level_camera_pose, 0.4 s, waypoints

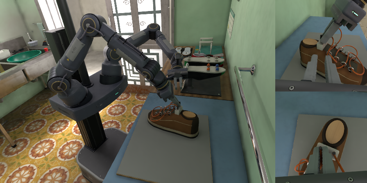R 140 509 667, 52 85 -6, -12 0 -99, 5. L 168 488 787, -14 31 -94, -98 8 17, 14. Base. Camera 672, -6 53 85, 99 11 0
R535627417552585494488500401005 L542622447486531406402508517014 B500500500

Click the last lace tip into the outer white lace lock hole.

R535627417552585494488500401020
